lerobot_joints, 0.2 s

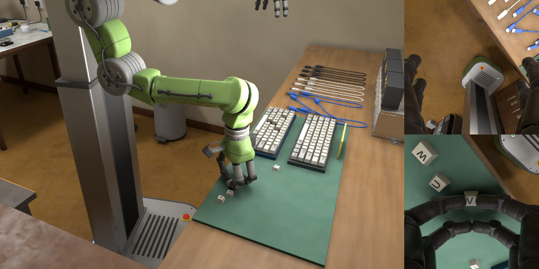R joints 11 -21 27 90 145 113 5, 384 -248 812, 4 3 -100, -59 81 0, 10, tips 18 -13 130, 18 13 130, -18 7 130, -18 -7 130. L joints 39 -5 93 30 106 163 -168, 424 476 1116, 0 0 -100, 56 -83 0, 126, tips 18 74 147, 18 -74 147, -18 -74 147, -18 74 147. Torso joints 807. Base. Camera 429 -938 1378, -17 84 -52, 98 20 0
{"right_j1.pos": 11.4, "right_j2.pos": -21.4, "right_j3.pos": 26.7, "right_j4.pos": 89.6, "right_j5.pos": 145.0, "right_j6.pos": 113.3, "right_j7.pos": 5.2, "right_grip.pos": 8, "right_thumb_x.pos": 18.4, "right_thumb_y.pos": -13.2, "right_thumb_z.pos": 130.3, "right_index_x.pos": 18.4, "right_index_y.pos": 12.7, "right_index_z.pos": 130.2, "right_middle_x.pos": -18.4, "right_middle_y.pos": 7.0, "right_middle_z.pos": 130.1, "right_ring_x.pos": -18.4, "right_ring_y.pos": -6.8, "right_ring_z.pos": 130.1, "left_j1.pos": 39.1, "left_j2.pos": -5.2, "left_j3.pos": 93.1, "left_j4.pos": 30.2, "left_j5.pos": 106.4, "left_j6.pos": 163.4, "left_j7.pos": -168.4, "left_grip.pos": 100, "left_thumb_x.pos": 18.4, "left_thumb_y.pos": 74.0, "left_thumb_z.pos": 146.6, "left_index_x.pos": 18.4, "left_index_y.pos": -74.1, "left_index_z.pos": 146.5, "left_middle_x.pos": -18.4, "left_middle_y.pos": -74.1, "left_middle_z.pos": 146.5, "left_ring_x.pos": -18.4, "left_ring_y.pos": 74.1, "left_ring_z.pos": 146.5, "t1.pos": 807.4, "forward.pos": 0.0, "left.pos": 0.0, "turn_left.pos": 0.0}

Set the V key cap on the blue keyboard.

{"right_j1.pos": 11.4, "right_j2.pos": -21.4, "right_j3.pos": 26.7, "right_j4.pos": 89.6, "right_j5.pos": 145.1, "right_j6.pos": 113.3, "right_j7.pos": 5.2, "right_grip.pos": 0, "right_thumb_x.pos": 18.4, "right_thumb_y.pos": -9.2, "right_thumb_z.pos": 129.3, "right_index_x.pos": 18.4, "right_index_y.pos": 8.4, "right_index_z.pos": 128.4, "right_middle_x.pos": -18.4, "right_middle_y.pos": 4.2, "right_middle_z.pos": 127.8, "right_ring_x.pos": -18.4, "right_ring_y.pos": -4.0, "right_ring_z.pos": 127.8, "left_j1.pos": 39.0, "left_j2.pos": -5.2, "left_j3.pos": 93.1, "left_j4.pos": 30.2, "left_j5.pos": 106.3, "left_j6.pos": 163.4, "left_j7.pos": -168.4, "left_grip.pos": 100, "left_thumb_x.pos": 18.4, "left_thumb_y.pos": 74.0, "left_thumb_z.pos": 146.6, "left_index_x.pos": 18.4, "left_index_y.pos": -74.1, "left_index_z.pos": 146.5, "left_middle_x.pos": -18.4, "left_middle_y.pos": -74.1, "left_middle_z.pos": 146.5, "left_ring_x.pos": -18.4, "left_ring_y.pos": 74.1, "left_ring_z.pos": 146.5, "t1.pos": 807.3, "forward.pos": -0.1, "left.pos": 0.0, "turn_left.pos": 0.0}
